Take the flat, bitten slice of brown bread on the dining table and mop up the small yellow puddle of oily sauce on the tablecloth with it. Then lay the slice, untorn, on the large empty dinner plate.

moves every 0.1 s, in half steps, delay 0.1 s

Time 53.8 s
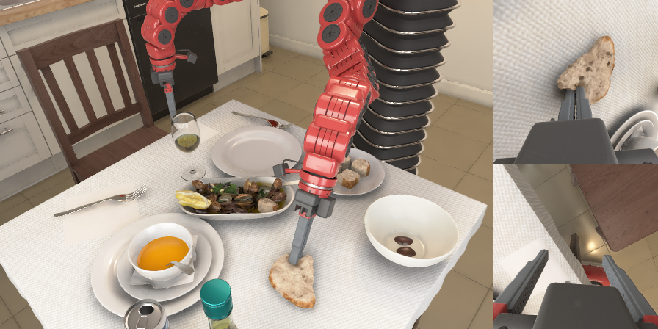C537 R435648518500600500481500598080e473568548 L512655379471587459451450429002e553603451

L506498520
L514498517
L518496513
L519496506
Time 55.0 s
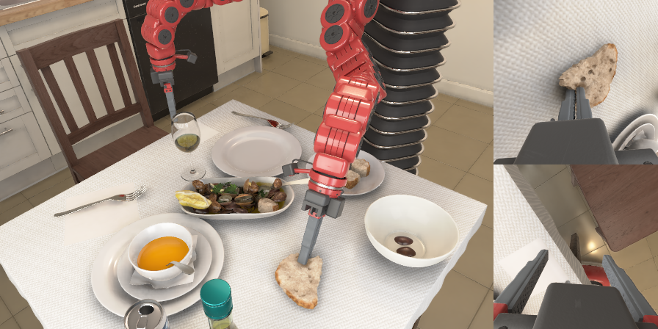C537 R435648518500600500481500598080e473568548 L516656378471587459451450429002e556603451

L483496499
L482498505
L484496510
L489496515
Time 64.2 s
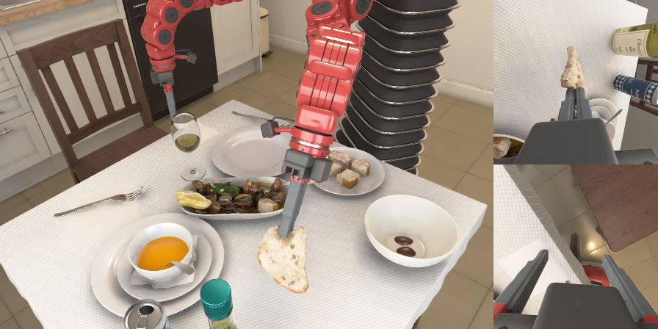C537 R435648518500600500481500598080e473568548 L506625368471587459450450429002e539578443

hold
hold
hold
hold
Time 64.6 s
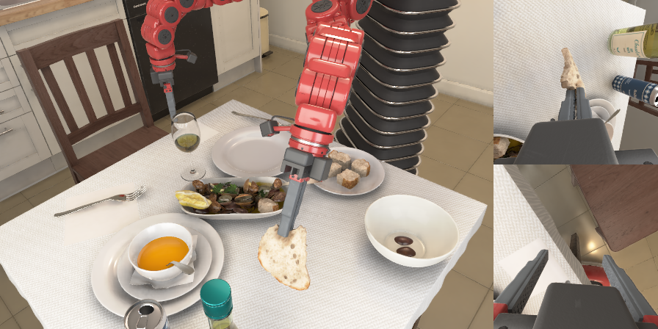C537 R435648518500600500481500598080e473568548 L506624368471587459450450429002e539577443

L501496503
hold
hold
hold
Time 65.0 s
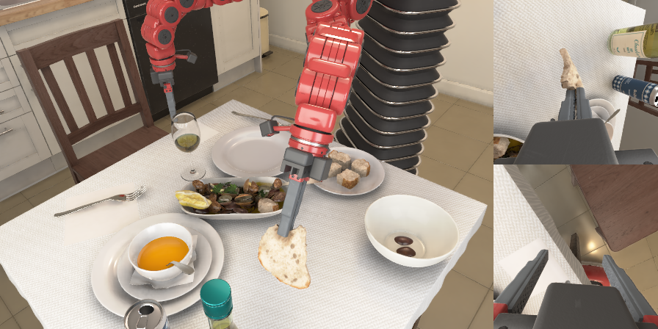C537 R435648518500600500481500598080e473568548 L506624368471587459451450429002e539577443

hold
hold
hold
hold
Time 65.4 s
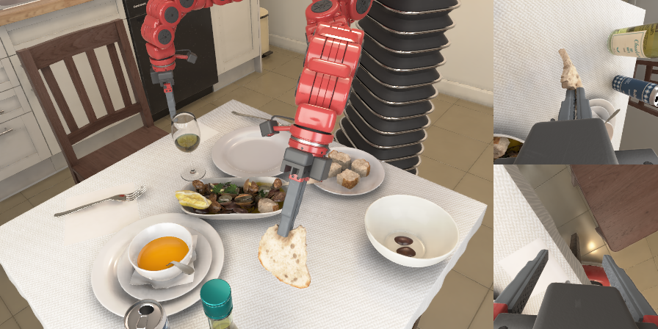C537 R435648518500600500481500598080e473568548 L506624368471587459451450429002e539577443

hold
hold
L500492520500506500500
L495488540500514500500
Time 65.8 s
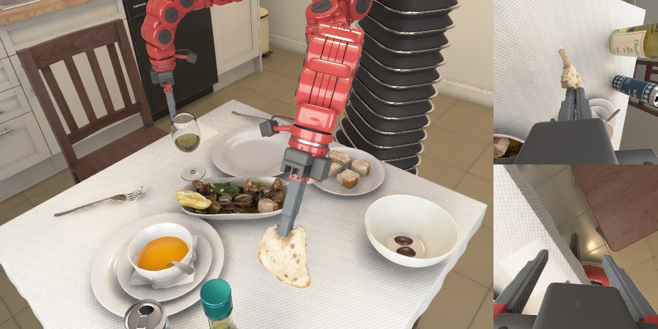C537 R435648518500600500481500598080e473568548 L506624368471587459450450429002e539577443

L492482571500524500500
L490478594500532500500
L484474612500538500500
L485474619500542500500e577516515
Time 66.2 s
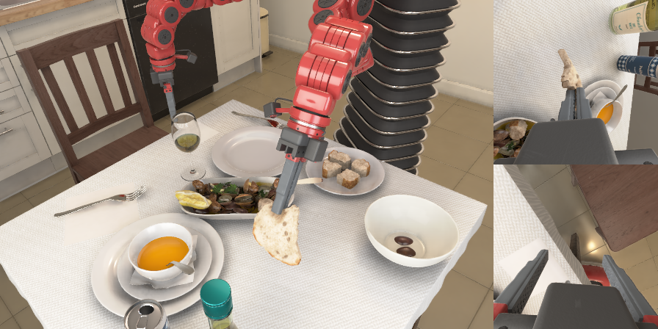C537 R435648518500600500481500598080e473568548 L504621381465586463440449438002e546581447

L486476623503542499500e571510508
L487478626503544499500
L486478628503544499500
L487482630503546499500
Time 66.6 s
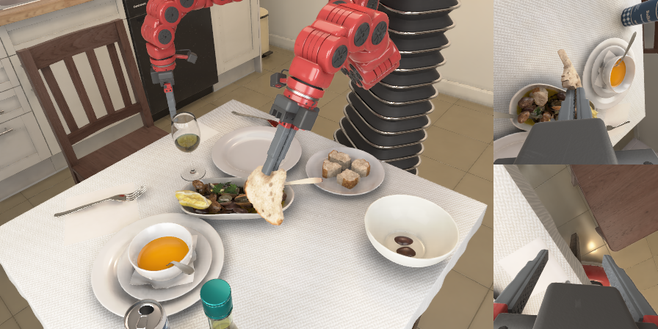C537 R435648518500600501481500598080e473568548 L501617404458586473425450456002e560583450

L487490630504546500500e535498509
L486494628504546500500e530496511
L488502628504544500500e524498515
L488506628503544499500e516504514
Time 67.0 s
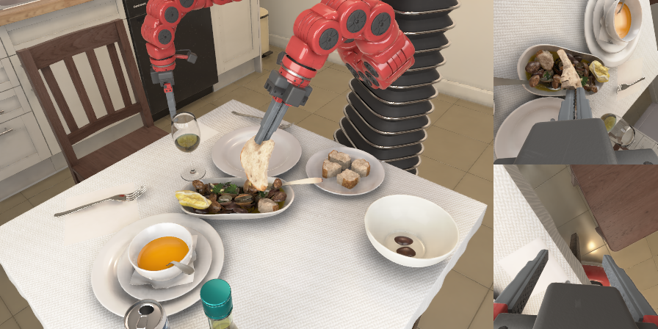C537 R435648518500600500481500598080e473568548 L498616427453587486416451478002e568583452

L488510628503544499500e508512512
L486514628502546501500e502510514
L486516628502546501500e497508516
L488518627503544499500e491510516
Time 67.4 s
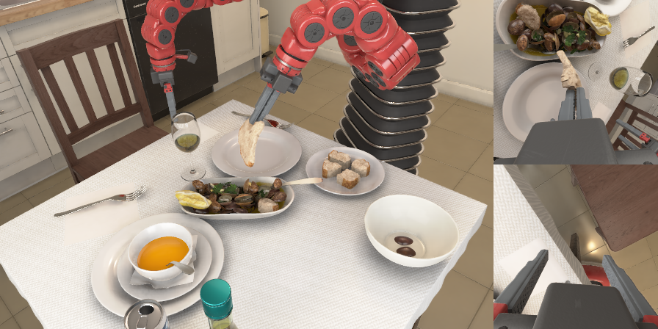C537 R435648518500600500481500598080e473568548 L495618451451587500413451502002e571584455

L492524615503540499500e486514516
L494532596503536499500e488526517
L499552565502524501500e496540523
L503572537502512501500e507552527
